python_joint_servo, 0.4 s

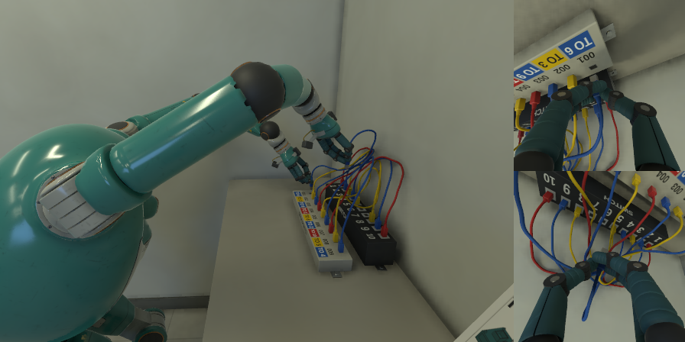R joints 148 45 -105 77 89 -67 -40, 702 -61 243, 61 -6 -79, -18 96 -21, 0, tips 0 -10 145, 12 -2 142, -12 13 147. L joints 127 65 -102 90 -99 40 106, 712 161 94, 58 -22 -78, 62 74 25, 0, tips 0 9 143, 12 2 143, -12 -15 147. Torso joints 355. Base. Camera 226 -723 479, 29 90 -33, 95 -31 -1
right.servo_j([2.586, 0.783, -1.836, 1.342, 1.550, -1.169, -0.693])
right.gripper.move(0.000)
right.move_thumb(0.000, -0.010, 0.145)
right.move_index(0.012, -0.002, 0.142)
right.move_middle(-0.012, 0.013, 0.147)
left.servo_j([2.212, 1.140, -1.783, 1.563, -1.720, 0.701, 1.859])
left.gripper.move(0.000)
left.move_thumb(0.000, 0.009, 0.143)
left.move_index(0.012, 0.002, 0.143)
left.move_middle(-0.012, -0.015, 0.147)
torso.move(0.355)
base.move(0.000, 0.000, 0.000)

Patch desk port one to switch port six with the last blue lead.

right.servo_j([2.504, 0.761, -1.878, 1.322, 1.492, -1.076, -0.663])
right.move_thumb(0.000, 0.001, 0.140)
right.move_index(0.012, -0.003, 0.142)
right.move_middle(-0.012, -0.006, 0.137)
left.move_thumb(0.000, -0.001, 0.139)
left.move_index(0.012, 0.005, 0.141)
left.move_middle(-0.012, 0.002, 0.140)
